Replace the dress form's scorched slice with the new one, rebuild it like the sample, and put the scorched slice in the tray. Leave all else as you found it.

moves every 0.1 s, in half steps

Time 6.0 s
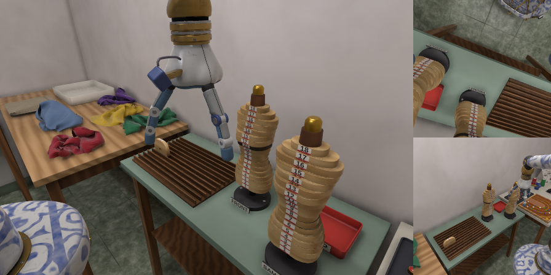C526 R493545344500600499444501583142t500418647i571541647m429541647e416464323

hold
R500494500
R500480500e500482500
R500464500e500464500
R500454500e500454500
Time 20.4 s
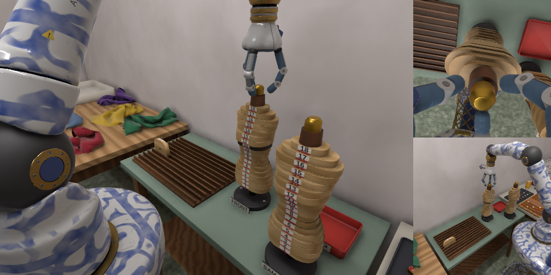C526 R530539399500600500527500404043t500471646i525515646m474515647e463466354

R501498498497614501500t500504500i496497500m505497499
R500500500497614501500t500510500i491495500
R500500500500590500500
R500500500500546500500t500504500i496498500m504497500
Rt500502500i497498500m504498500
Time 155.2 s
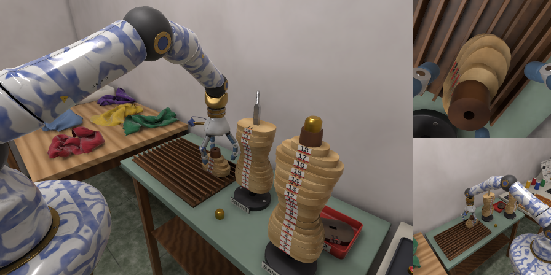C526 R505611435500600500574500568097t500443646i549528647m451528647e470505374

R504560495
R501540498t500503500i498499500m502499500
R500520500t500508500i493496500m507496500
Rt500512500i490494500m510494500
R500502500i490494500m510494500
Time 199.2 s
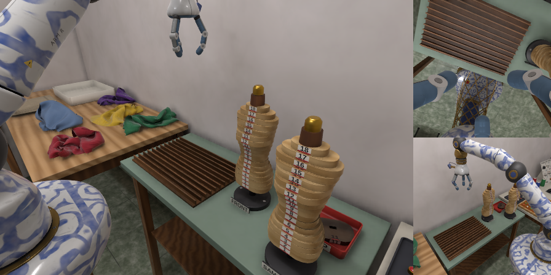C526 R481520444500600500555500417059t500462647i533519647m468519647e445480375

R432490564
R453494543
hold
hold
hold
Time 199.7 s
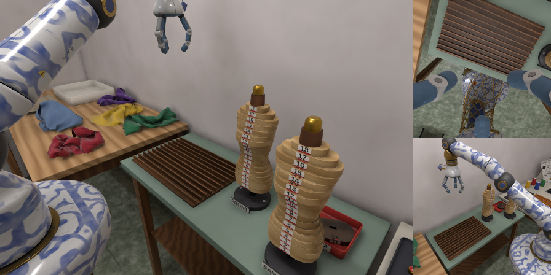C526 R471519453500600501555501416059t500462647i533519647m468519647e441490385

hold
R500500500
hold
hold
hold
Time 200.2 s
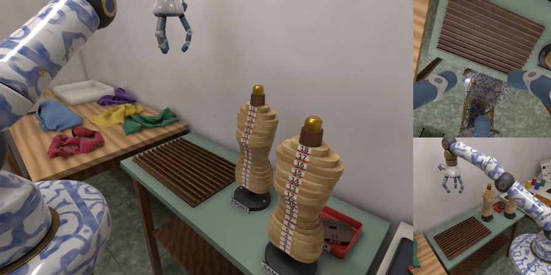C526 R471519453500600501555501417059t500462647i533519647m468519647e442490385

hold
hold
hold
hold
hold
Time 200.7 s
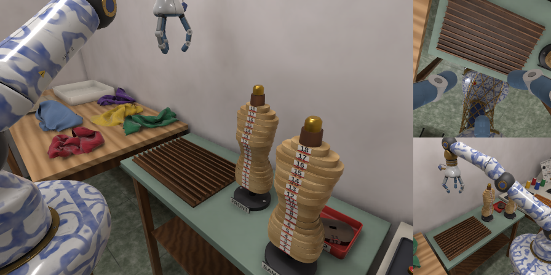C526 R471519453500600501555501417059t500462647i533519647m468519647e442490385

done
